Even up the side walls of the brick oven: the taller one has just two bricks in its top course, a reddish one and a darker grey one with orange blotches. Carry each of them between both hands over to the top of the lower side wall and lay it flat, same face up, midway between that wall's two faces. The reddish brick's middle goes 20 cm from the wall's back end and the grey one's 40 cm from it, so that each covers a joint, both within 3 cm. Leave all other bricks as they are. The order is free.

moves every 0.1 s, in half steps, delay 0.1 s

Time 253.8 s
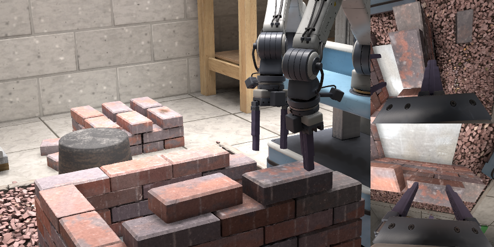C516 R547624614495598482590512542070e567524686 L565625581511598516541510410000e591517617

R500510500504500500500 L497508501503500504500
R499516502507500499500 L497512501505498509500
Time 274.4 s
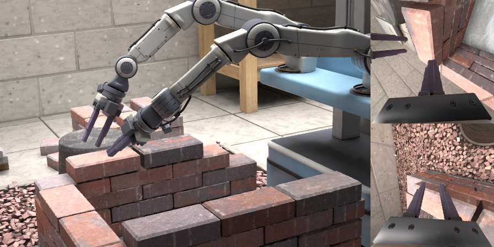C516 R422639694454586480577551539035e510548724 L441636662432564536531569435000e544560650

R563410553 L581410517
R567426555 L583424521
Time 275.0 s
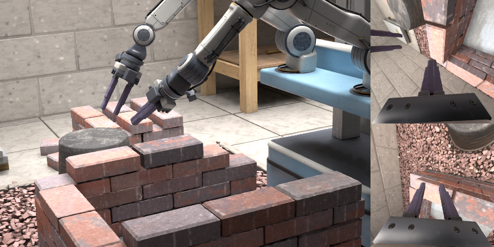C516 R437619706454586479577551539035e523523732 L459617666432564536531569435000e557531652

hold
hold
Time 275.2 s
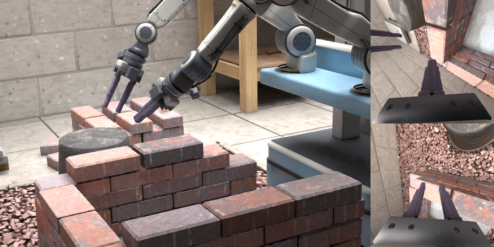C516 R438618707454586480577551539035e525521733 L460616667432564536531569435000e558529652

hold
hold
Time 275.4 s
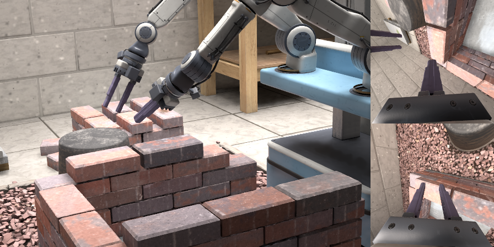C516 R438618707454586480577550539035e525521733 L460616667432564536531569435000e558529652

hold
hold
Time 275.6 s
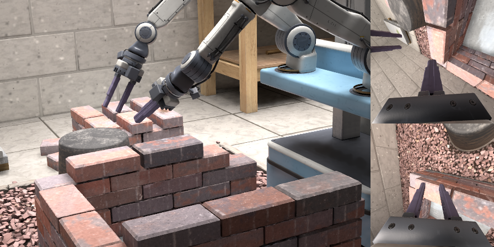C516 R438618707454586480577550539035e525521733 L460616667432564536531569435000e558529652

R500504500500500500540 L500504500500500500540
R500504500500500500540 L500502500500500500540
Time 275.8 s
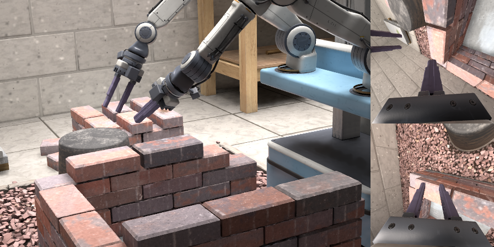C516 R438618707454586480577550539035e525521733 L460616667432564536531569435000e558529652

R500504500500500500540 L500502500500500500540
R497502501500500500512 L498502499500500500540
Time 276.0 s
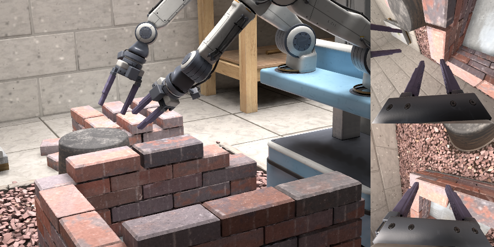C516 R438619707454586480577550539075e525521733 L460616667432564536531569435050e558529652

L498504499501500498531
hold
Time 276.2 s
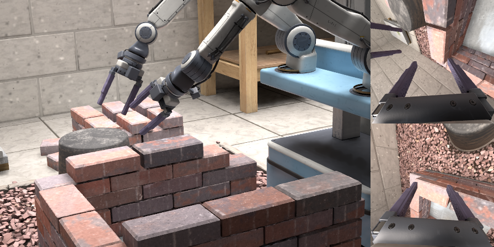C516 R438619707454586480577550539075e525521733 L460616667432564536531569435079e558529652

hold
hold
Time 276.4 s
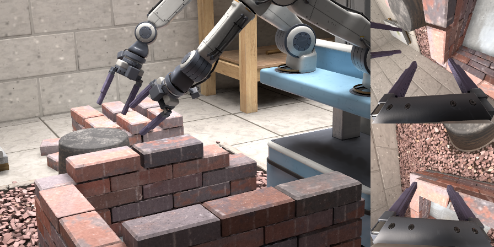C516 R438618707454586480577550539080e525521733 L460616667433564536531569435080e558529652

hold
hold
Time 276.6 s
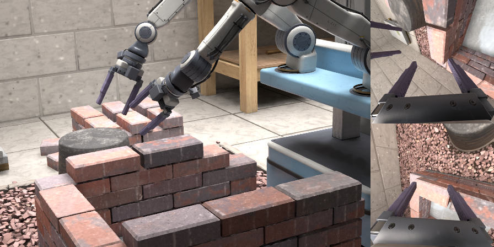C516 R438618707454586480577550539080e525521733 L460616667433564536531569435080e558529652

hold
hold
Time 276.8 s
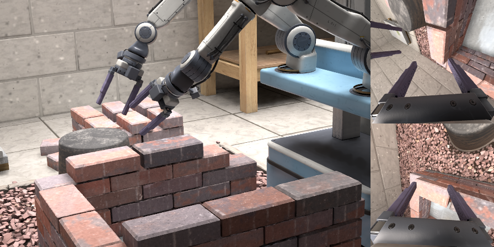C516 R438618707454586480577550539080e525521733 L460616667433564536531569435080e558529652

hold
hold
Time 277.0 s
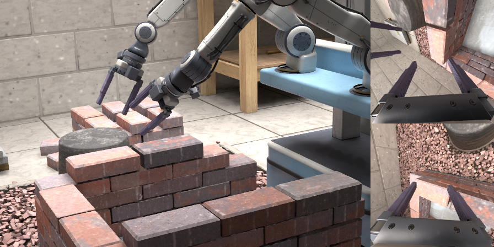C516 R438618707454586480577550539080e525521733 L460616667433564536531569435080e558529652

hold
hold
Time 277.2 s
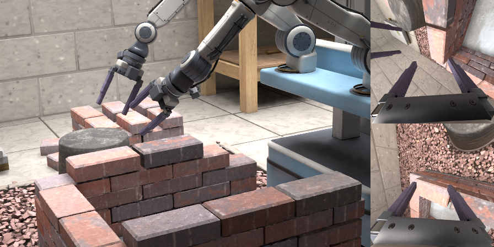C516 R438618707454586480577550539080e525521733 L460616667433564536531569435080e558529652

hold
hold
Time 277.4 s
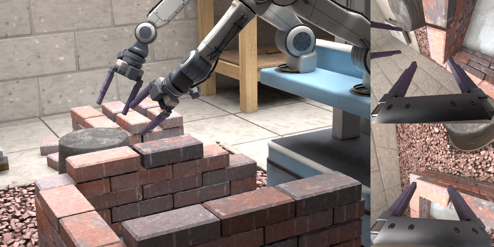C516 R438618707454586480577550539080e525521733 L460616667433564536531569435080e558529652

hold
hold
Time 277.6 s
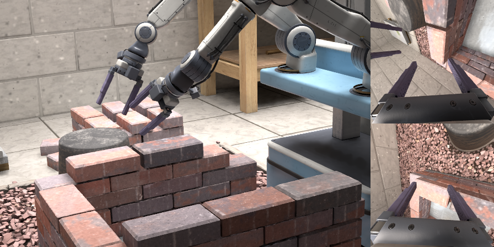C516 R438618707454586480577550539080e525521733 L460616667433564536531569435080e558529652

hold
hold
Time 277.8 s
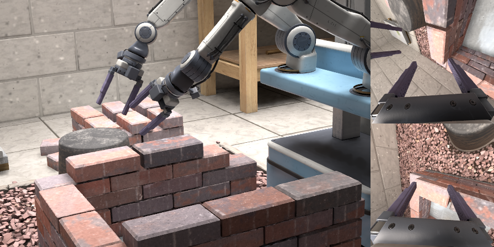C516 R438618707454586480577550539080e525521733 L460616667433564536531569435080e558529652

done
